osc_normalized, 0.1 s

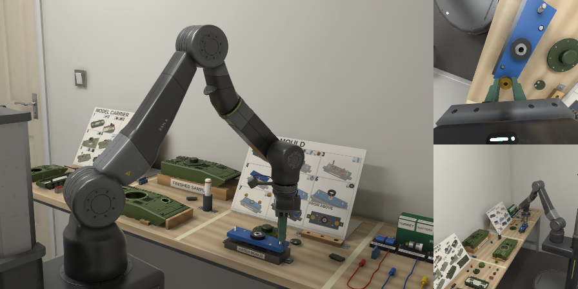R 511 -226 75, 0 1 -100, 81 59 0, 26. Base. Camera -489 -840 593, 74 64 -22, 66 -75 2

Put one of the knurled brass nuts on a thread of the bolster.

[0.002, 0.001, -0.018, 0.000, 0.000, 0.000, 1.00, 0.000, 0.000, 0.000]
